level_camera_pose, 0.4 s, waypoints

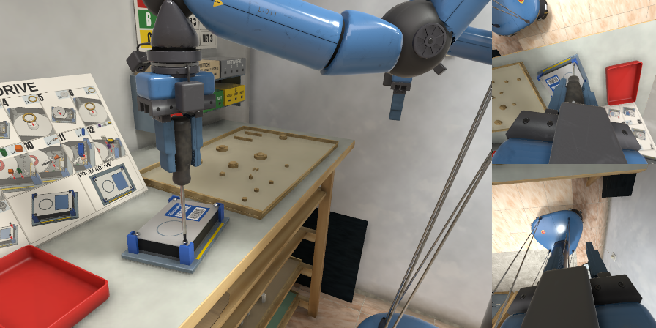R 431 210 967, -1 100 0, 39 0 92, 45. L -92 174 469, 0 100 0, -79 0 -62, 30. Base. Camera 360, 1 36 93, 100 -2 0
R608552492499600500539500592045 L477543367500600500421500438030 B500500500

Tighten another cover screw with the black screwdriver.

L477544367500600500401500487000 B501500500
